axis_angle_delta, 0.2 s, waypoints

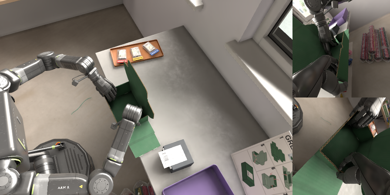R 631 -102 790, 28 -33 -90, 1 94 -34, 40, tips 19 44 124, 22 57 122, -2 143 111, -16 133 108, -28 100 105. L 522 111 795, 3 -6 -100, -50 86 -7, 37, tips 15 -21 124, 21 -73 126, 4 -73 125, -13 -74 122, -30 -74 110. Base. Camera 480 -507 1817, 21 45 -87, 92 -40 1

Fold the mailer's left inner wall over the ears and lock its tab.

right position: 0.0 -0.4 -0.9; rotation: -0.96 0.29 0.03 2.6; gripper: 2.5; thumb: 0.0 2.1 -1.0; index: -0.1 -1.2 -0.5; middle: 0.6 -0.9 0.7; ring: 0.0 0.0 0.0; little: 0.0 0.0 0.0
left position: 1.5 1.0 -0.2; rotation: 0.01 0.02 -1.00 10.3; thumb: -0.1 0.0 0.1; index: 0.0 0.0 0.0; middle: 0.0 0.0 0.0; ring: 0.0 0.0 0.0; little: -0.2 0.2 -0.1
base: 0.0 0.0 0.0
